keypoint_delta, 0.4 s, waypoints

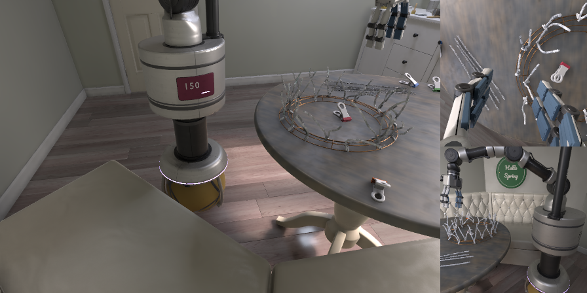R 485 171 783, 20 97 11, -84 23 -49, 70. Camera 698, -1 58 81, 100 2 0

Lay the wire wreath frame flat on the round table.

done
